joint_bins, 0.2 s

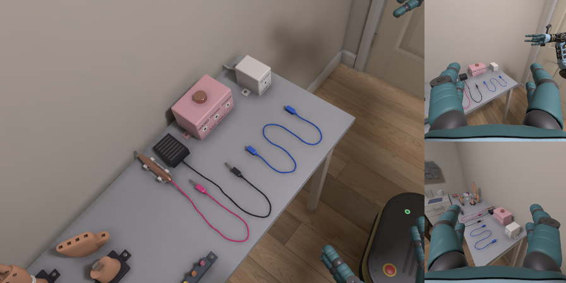R joints 11 29 17 140 -108 67 -100, 461 -174 1176, 74 67 -10, 67 -74 0, 112, tips 19 -66 131, 19 66 131, -19 66 131, -19 -66 131. L joints -16 36 68 129 124 -84 58, 331 354 1186, 67 -74 -8, -74 -67 2, 112, tips 19 66 131, 19 -66 131, -19 -66 131, -19 66 131. Torso joints 679. Base. Camera 402 525 1726, 35 -36 -86, -87 -46 -16

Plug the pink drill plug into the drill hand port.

128 128 129 130 128 128 129 255 128 128 128 128 128 128 128 128 128 128 128 128 128 127 130 128 129 127 128 255 128 128 128 128 128 128 128 128 128 128 128 128 128 149 114 128
